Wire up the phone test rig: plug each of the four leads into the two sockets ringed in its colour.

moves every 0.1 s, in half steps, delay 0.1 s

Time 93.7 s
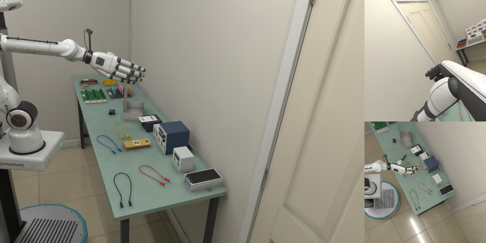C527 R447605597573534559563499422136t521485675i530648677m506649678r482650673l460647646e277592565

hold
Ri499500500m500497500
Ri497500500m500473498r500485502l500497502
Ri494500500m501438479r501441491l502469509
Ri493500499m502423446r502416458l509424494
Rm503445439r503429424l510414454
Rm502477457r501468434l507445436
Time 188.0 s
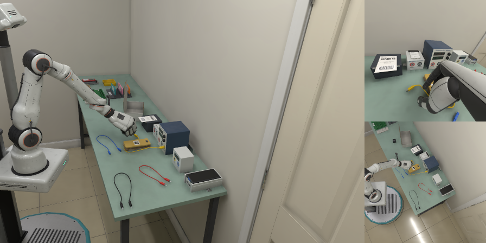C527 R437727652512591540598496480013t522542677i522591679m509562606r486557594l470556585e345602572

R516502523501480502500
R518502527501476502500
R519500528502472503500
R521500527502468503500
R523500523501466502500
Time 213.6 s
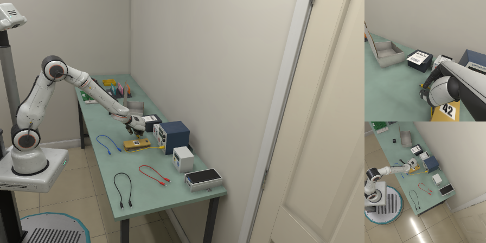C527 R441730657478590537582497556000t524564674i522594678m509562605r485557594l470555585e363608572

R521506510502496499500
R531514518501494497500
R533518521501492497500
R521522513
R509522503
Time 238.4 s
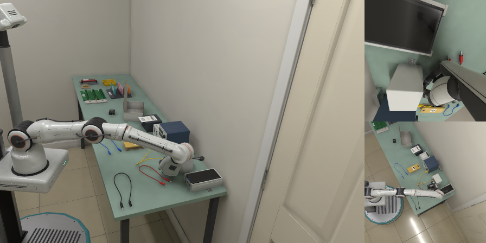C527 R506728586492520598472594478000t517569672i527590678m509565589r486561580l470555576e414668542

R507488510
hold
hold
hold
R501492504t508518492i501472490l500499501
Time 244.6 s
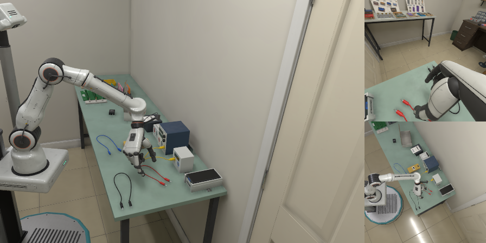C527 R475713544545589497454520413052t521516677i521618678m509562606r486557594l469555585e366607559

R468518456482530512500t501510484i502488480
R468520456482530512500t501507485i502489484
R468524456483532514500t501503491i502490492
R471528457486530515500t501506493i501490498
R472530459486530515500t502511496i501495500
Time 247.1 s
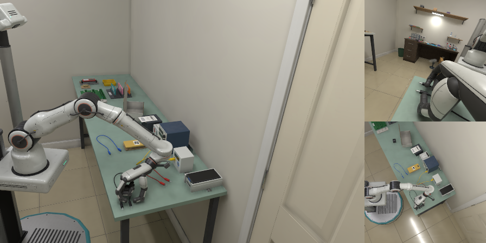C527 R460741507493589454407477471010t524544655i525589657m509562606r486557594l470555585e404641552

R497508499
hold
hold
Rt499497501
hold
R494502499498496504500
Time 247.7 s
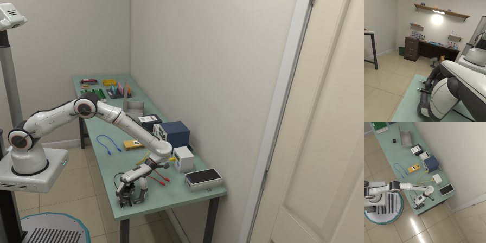C527 R460742507495589455407479470009t525546654i525589657m509562606r486557594l470555585e404641551

R494500499498492504500
R494500502499484503500t498497501
R494500502498476501500t498497501
R493500504498472501500t497497501
R493502504499474503500
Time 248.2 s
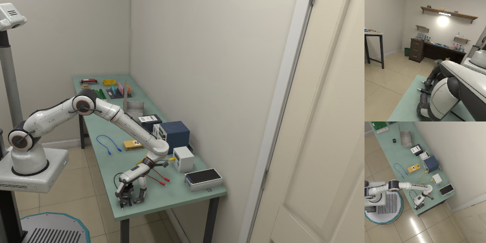C527 R460742507500589454411479459011t526544654i525589657m509562606r486557594l470555585e401637553

R492502503499478503500
R492502503498482501500t497498501
R495506503498488501500
Rt496498501
R496506501499496503500
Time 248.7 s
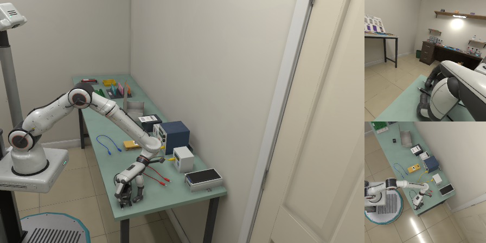C527 R460742507508588454420478444011t526544654i525590657m509562606r486557594l470555585e397631555

R494506502
hold
R494506502499500503500t495498502
Rt497501501i500497500
Rt498504501i500495500
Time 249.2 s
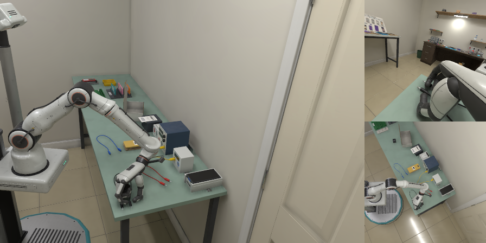C527 R460742507509589454420479443010t526544654i525589657m509562606r486557594l470555585e397631555

R494504502t499504500i500495500
Rt499504500i501495500
Ri501495500
Rt498503500i500495500
Rt498504500i500495500
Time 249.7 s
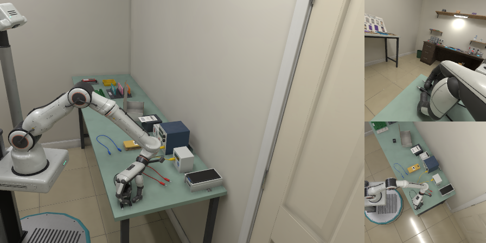C527 R460742508508589455420479443003t526548655i526583657m509562606r486557594l470555585e397631555

Ri500495500
Rt499504500i501494500
Rt499505500
Rt500504498i501496497m500500499r500500499l500500499
Rt501513492i503488491m500500496r500500496l500501497
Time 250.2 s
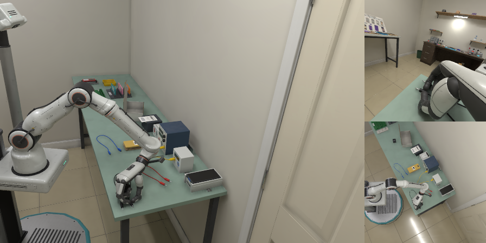C527 R460742508508589454421478443000t525551656i526577658m509562605r486557594l470555585e397631555

Rt502521487i504480485m500499495l501500496
Rt502524487i504478485m500500495r500500496l501501496
Rt502525487i503477485m500500495r500500496l501501496
Rm500500496r500500496
Rt503525486m500500496r500501496l500501497
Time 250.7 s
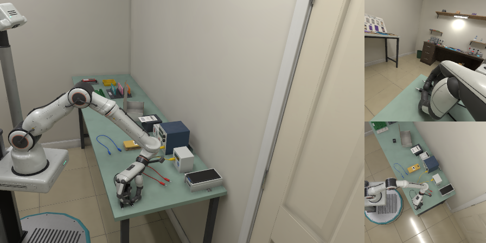C527 R460742508508589454421478443000t525552655i527577657m509562599r486557589l470557580e397631555

Rm500500496r500501496l500501497
hold
Rm500500496r499501497l502496501
Rl502497501
Rl502497501
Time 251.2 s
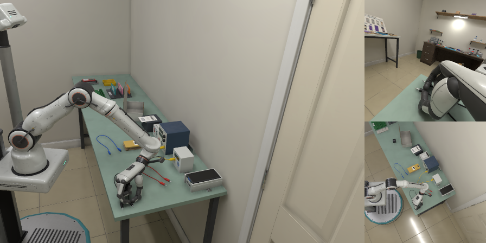C527 R460742508508589454421478443000t525552655i527577657m509562593r486558583l470557576e397631556

hold
Rr500500499
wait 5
R496490498
R496476501
R499456513500494500500
R500442529500486500500
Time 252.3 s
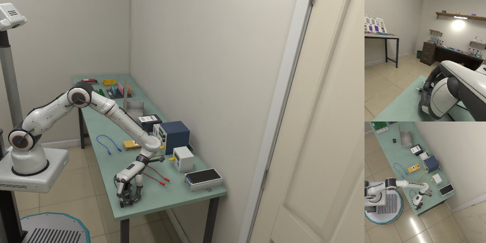C527 R459740508508589454421478443000t525552655i527577657m509562591r486558583l471554577e396630555

R502434549500478500500
R501438567498472501500
R503446583498468501500
R504460589500466500500
R505474593500464500500
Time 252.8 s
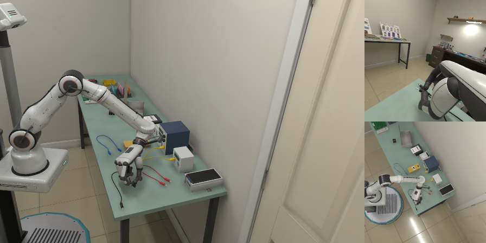C527 R461724523517589457435477427000t525552655i527577657m509562591r486558583l471554577e384619562

R504486599500464500500
R505494600500466500500
R504498599500466500500
R504498599502464499500
R503500597502466499500
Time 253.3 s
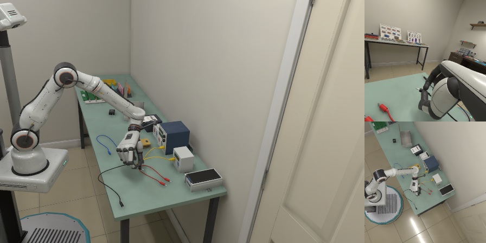C527 R463720551531588464463476410000t525552655i527577657m509562591r486558583l471554577e374614572

R505498600502466499500
R506498598503464501500
R506498598503464501500
R504500596502466499500
R506502598502464499500
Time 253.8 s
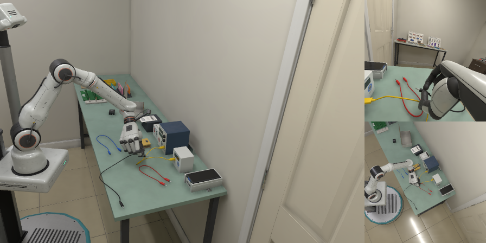C527 R466720579541588476494476403000t525552655i527577657m509562591r486558583l471554577e368613580

R506506598502464499500
R507516596502464499500
R507524592503464501500
R504530582503466501500
R504530570502470499500
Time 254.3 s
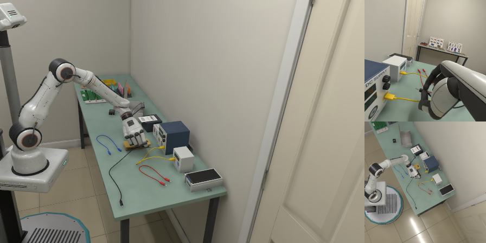C527 R468724607546588490526476407000t525552655i527577657m509562591r486558583l471554577e366615587

R504528555502476499500
R504522541503482501500
R502514525503488501500
R500508514502492499500
hold
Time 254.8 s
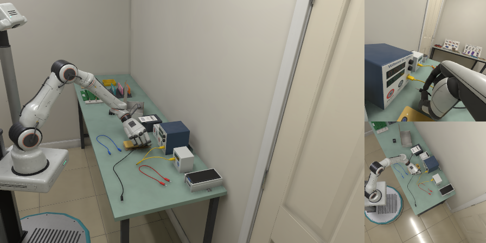C527 R470731622547588499544476414000t525552655i527577657m509562591r486558583l471554577e366618592

hold
hold
hold
hold
R499498496
hold
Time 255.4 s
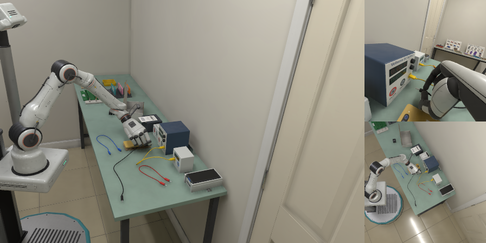C527 R470731623548588501545476414000t525552655i527577657m509562591r486558583l471554577e366618592

hold
hold
R506498501496500498500
R513500505492500496500
R524502510487500492500
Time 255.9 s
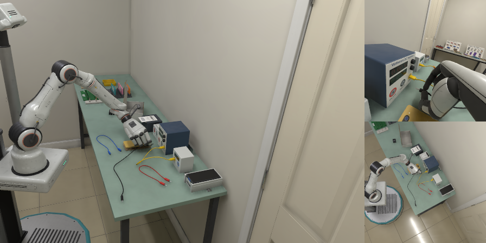C527 R471731623549587499545474415000t525552655i527577657m509562591r486558583l471554577e367618592

R534504515484502487500
R540504516487502487500
R539502515492500491500
R531498510
R520498508
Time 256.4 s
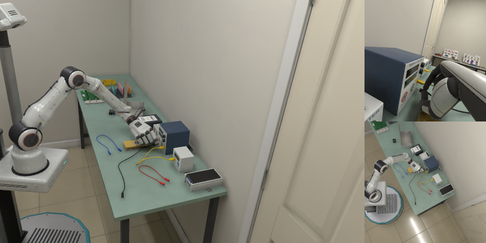C527 R481732626555583489542461418000t525552655i527577657m509562591r486558583l471554577e373627600

R512498504499500498500
R508498502
hold
R503496501
hold
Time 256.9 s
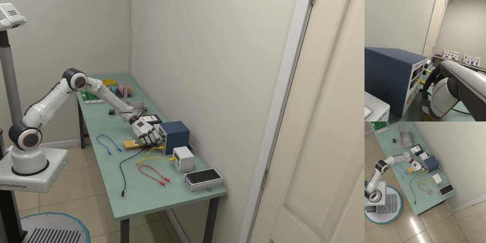C527 R483732627556582488542460418000t525552655i527577657m509562591r486558583l471554577e375630601

hold
R506496501
R509496503
R512496504
R512496504
R513496505
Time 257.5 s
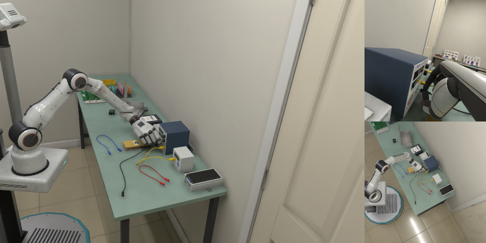C527 R484732628556582488542460418000t522553654i526578658m509562591r486558583l471554577e375630601

R514496507
R517494508
R517494508
hold
hold
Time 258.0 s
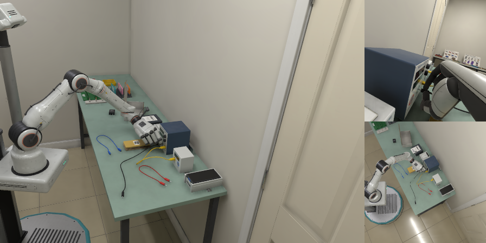C527 R486732628556582488541460418000t520553654i526578658m509562591r486558583l471554577e376632602

hold
hold
hold
hold
hold
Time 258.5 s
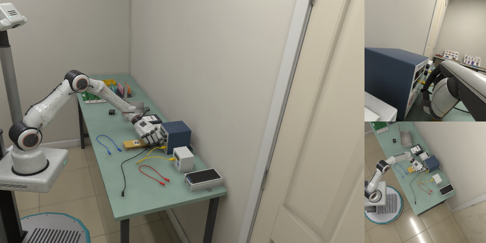C527 R487732629556582488541460418000t521553654i526578658m509562591r486558583l471554577e377632602

hold
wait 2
R501494502502506499500
R501496504502514499500
R500496507500516500500
R500496507500516500500
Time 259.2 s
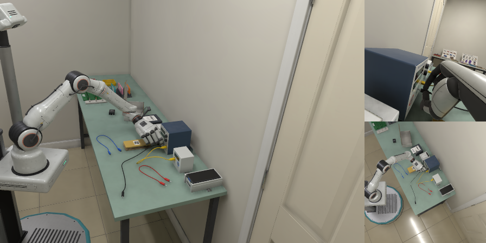C527 R487732629555582486537461416000t521553654i526577658m509562591r486558583l471554577e378634603

hold
hold
hold
hold
hold
R503494501
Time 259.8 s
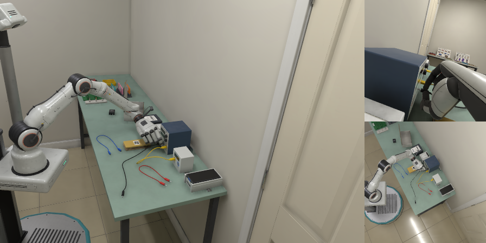C527 R487733630554582482531460414000t521553654i526578658m509562591r486558583l471554577e379638606

R513496505500504500500
R524496510500506500500
R521496510
R519496507
hold
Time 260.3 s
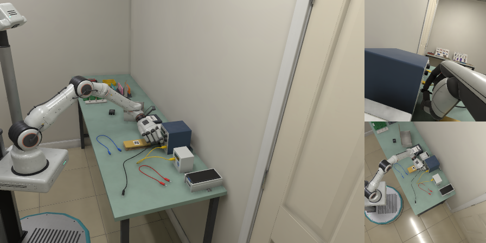C527 R489732631553583480529460413000t520554654i526578658m509562591r486558583l471554577e381641607

hold
hold
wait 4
Rt508522488i504478485l500500501
R503498498t504511495i502489494
R499496498t500499500i500499500l501500500
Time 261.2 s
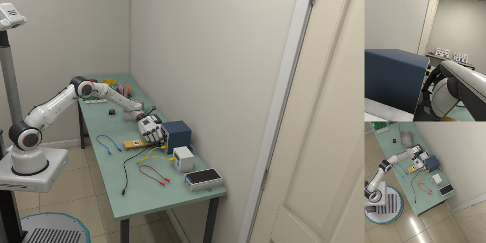C527 R490732631553582480529460413000t520553654i527577658m509562591r486558583l470554577e381642607

Ri500501500l501500500
Rt500498500i500502500
Rt500498500i500503500
R498498497t500497500i499504500
Rt502494500i499506499m500500506r500499503l500500502
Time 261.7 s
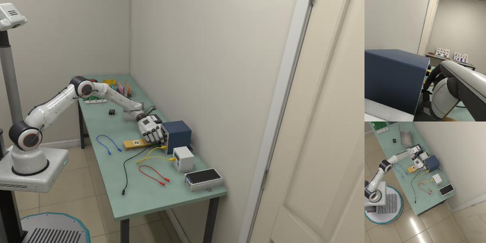C527 R490732631553582480529460413000t520551654i527580658m509562591r486558582l470554577e381641607

Rt503496500m500500509
Rt503499500i499502499m500500509r499501506l500501505
Rt503502501m500500508r500500506l501501505
Rm500500503r500499505
Rm499500503r500499504
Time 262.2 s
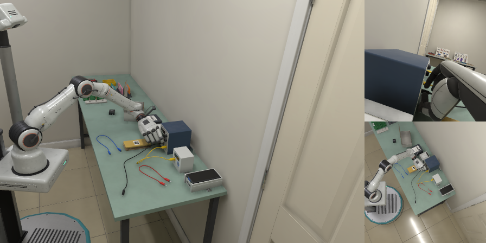C527 R490732631553582480529460413004t524548654i525585657m509561603r486557590l470555582e381641607

Rm499501502r500500503l500501502
R497496499
hold
Rm500500501r500500501
R499498498
hold
R492494496t500495500i500504500
R484484491
R475472488508500502500
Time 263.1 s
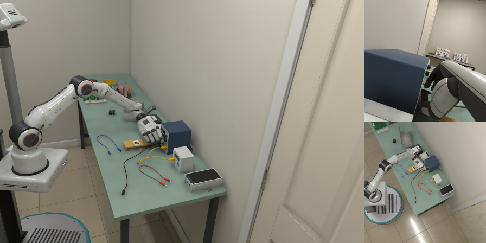C527 R489732631553582480529460413005t524548655i525586657m509561605r486557594l470556585e380641607

R468466485519500507500
R466462482528502510500
R468464481534502511500
R469466475534504511500
R468466466532510512500
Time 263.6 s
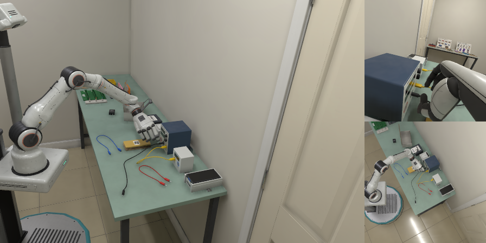C527 R481724628549587496530479407011t524543655i525589657m509561605r486557594l470556585e373625597

R469466454526518509500
R471470442516528506500
R472476434505534504500
R476482432499538503500
R477488431499538503500
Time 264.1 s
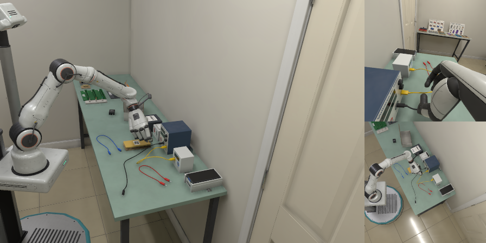C527 R473717616545589506512500401011t524543655i525589657m509561605r486557594l470556585e366614585

R478492428499538503500
R477496426498538501500
R476498429497538502500
R476498429497538502500
R478498428498538501500
